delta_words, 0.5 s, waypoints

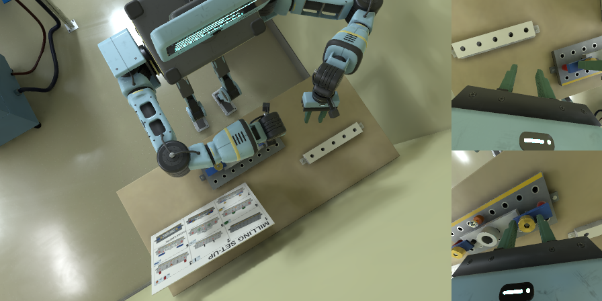R 128 1115 197, 0 100 0, 95 0 31, 41. L 300 1066 258, 1 92 -40, -100 0 -3, 39. Base. Camera 1199, -2 99 13, 100 2 0

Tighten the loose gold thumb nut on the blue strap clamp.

R right 0 ccw 63 L right 0 B500500500
